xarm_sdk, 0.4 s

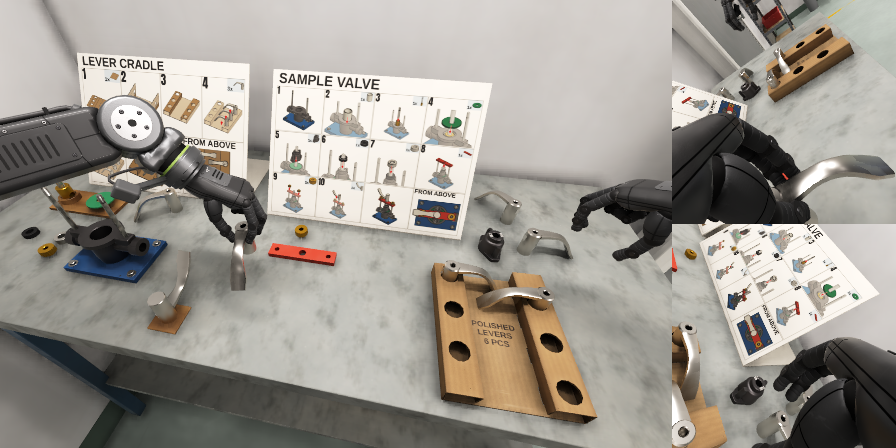R 493 -282 1043, 11 9 -99, 76 64 14, 44, tips 13 11 104, 20 67 105, 5 68 105, -9 34 55, -18 32 50. L 439 228 1000, -8 -9 -99, -25 97 -7, 15, tips 13 -25 105, 20 -51 105, 5 -53 105, -9 -35 49, -18 -35 44. Base. Camera 134 16 1348, 71 14 -69, 20 -98 0
right.set_servo_cartesian([492.5, -282.1, 1043.3, 171.9, 0.0, 130.0])
right.set_gripper_position(463)
right.move_thumb(12.9, 10.9, 104.3)
right.move_index(20.5, 67.1, 105.1)
right.move_middle(5.2, 67.6, 105.2)
right.move_ring(-8.6, 33.9, 55.5)
right.move_little(-18.1, 32.4, 50.5)
left.set_servo_cartesian([438.7, 228.3, 999.7, -176.0, -6.0, -165.8])
left.set_gripper_position(155)
left.move_thumb(12.7, -24.5, 104.8)
left.move_index(20.0, -50.9, 105.5)
left.move_middle(5.4, -52.7, 105.3)
left.move_ring(-8.7, -34.9, 48.7)
left.move_little(-18.1, -34.8, 43.9)
base.move(0.0, 0.0, 0.0)

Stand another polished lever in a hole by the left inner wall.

right.set_servo_cartesian([492.4, -282.4, 1043.2, 171.9, 0.0, 130.0])
right.set_gripper_position(459)
right.move_index(20.4, 67.2, 105.1)
right.move_middle(5.1, 66.9, 105.1)
right.move_ring(-8.7, 34.0, 54.7)
right.move_little(-17.8, 32.4, 50.5)
left.set_servo_cartesian([436.1, 147.9, 1014.6, -176.2, -6.2, -146.7])
left.set_gripper_position(3)
left.move_thumb(13.7, -33.3, 102.6)
left.move_index(19.7, -46.7, 104.5)
left.move_middle(4.8, -50.0, 104.2)
left.move_ring(-8.4, -34.6, 49.1)
left.move_little(-17.6, -34.0, 44.5)
base.move(0.0, 0.1, 0.0)
